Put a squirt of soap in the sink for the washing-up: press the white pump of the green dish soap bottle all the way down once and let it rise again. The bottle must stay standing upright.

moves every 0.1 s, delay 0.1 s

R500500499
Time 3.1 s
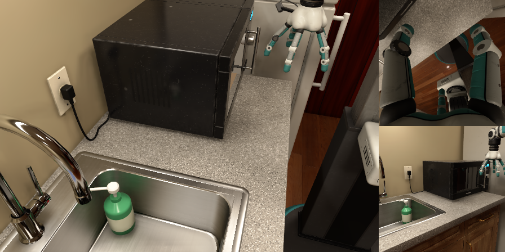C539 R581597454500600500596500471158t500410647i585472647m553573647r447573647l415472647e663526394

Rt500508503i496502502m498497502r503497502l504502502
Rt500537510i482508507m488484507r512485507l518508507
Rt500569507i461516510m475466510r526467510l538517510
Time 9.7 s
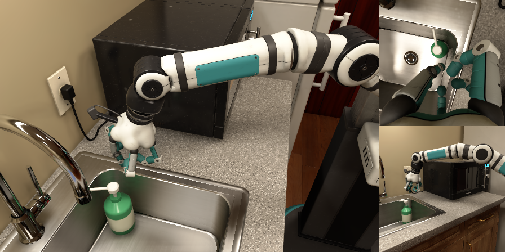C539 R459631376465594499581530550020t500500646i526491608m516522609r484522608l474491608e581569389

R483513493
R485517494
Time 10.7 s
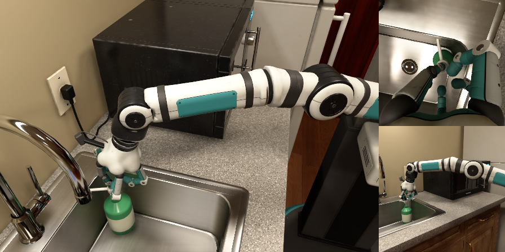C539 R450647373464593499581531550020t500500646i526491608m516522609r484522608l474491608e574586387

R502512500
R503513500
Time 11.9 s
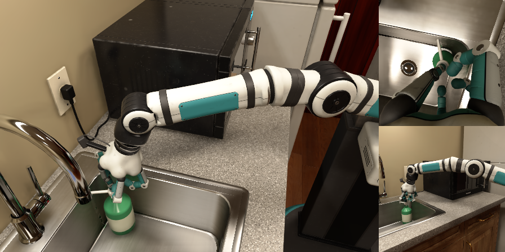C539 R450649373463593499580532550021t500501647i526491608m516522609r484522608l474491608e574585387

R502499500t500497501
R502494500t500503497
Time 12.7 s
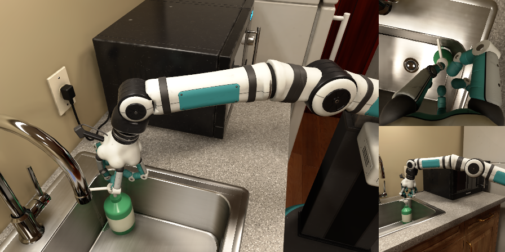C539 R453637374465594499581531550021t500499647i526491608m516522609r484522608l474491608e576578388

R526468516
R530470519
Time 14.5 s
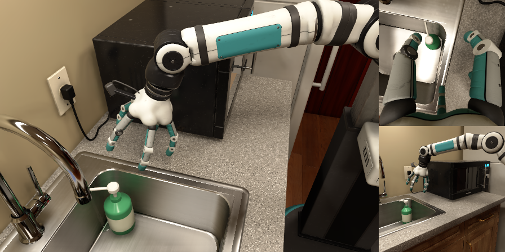C539 R469620385465594499581531550153t500418650i582473647m550570648r450569648l418474647e593553393

Rm502502499
Rt500498499m501501500
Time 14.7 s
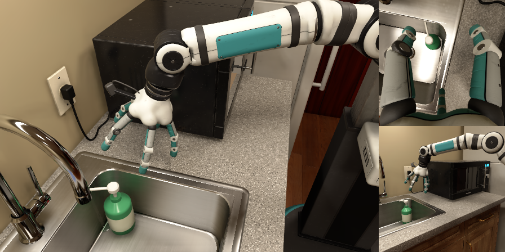C539 R469620385465594499581531550158t500411647i586472647m552572647r447573647l414472647e593553393

hold
hold
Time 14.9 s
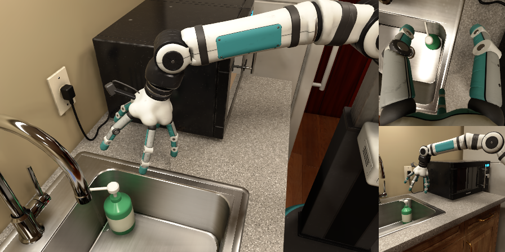C539 R469620385465594499581531550158t500410647i586472647m553573647r447573647l414472647e593553393

hold
hold
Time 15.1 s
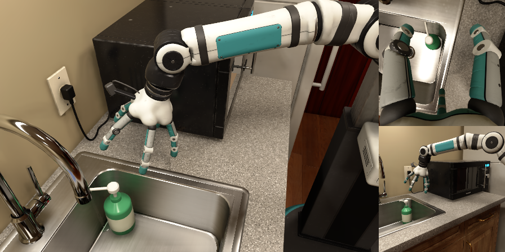C539 R469620385465594499581531550158t500410647i586472647m553573647r447573647l414472647e593553393

hold
hold
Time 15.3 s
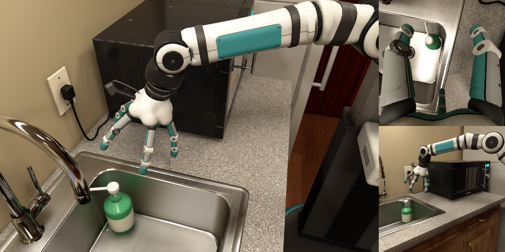C539 R469620385465594499581531550158t500410647i586472647m553573647r447573647l414472647e593553393

hold
hold
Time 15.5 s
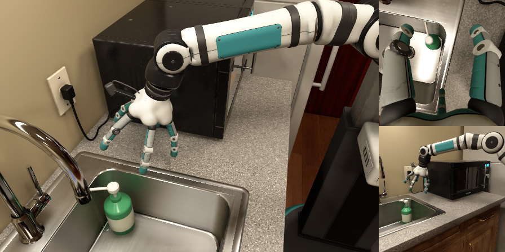C539 R469620385465594499581531550158t500410647i586472647m553573647r447573647l414472647e593553393

hold
hold
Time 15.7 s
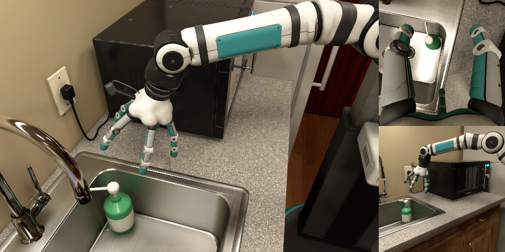C539 R469620385465594499581531550158t500410647i586472647m553573647r447573647l414472647e593553393

hold
hold
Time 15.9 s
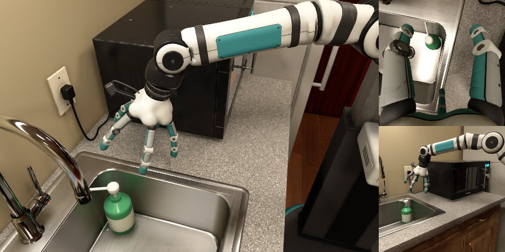C539 R469620385465594499581531550158t500410647i586472647m553573647r447573647l414472647e593553393

done
